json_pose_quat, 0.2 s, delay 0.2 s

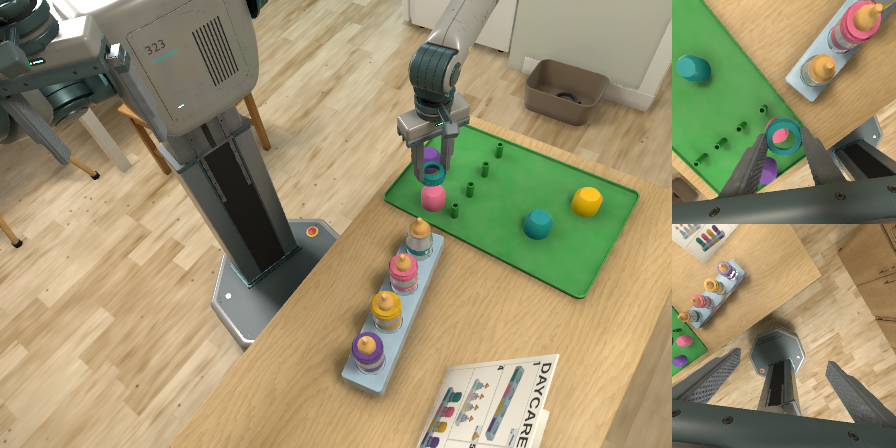R 338 -216 545, 0 0 -100, -50 -87 0, 128. L 476 273 176, 0 0 -100, -30 -95 0, 50. Base. Camera 946 -227 998, -51 26 -82, 63 76 -14
{"right": {"position": [0.338, -0.216, 0.545], "rotation": [0.002, -0.966, 0.259, -0.001], "gripper": 0.128}, "left": {"position": [0.476, 0.273, 0.176], "rotation": [0.001, 0.988, -0.153, 0.000], "gripper": 0.050}, "base": [0.000, 0.000, 0.000]}

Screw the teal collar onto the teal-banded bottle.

{"right": {"position": [0.339, -0.216, 0.545]}, "left": {"position": [0.510, 0.219, 0.190], "rotation": [0.002, 1.000, 0.031, 0.004], "gripper": 0.040}}
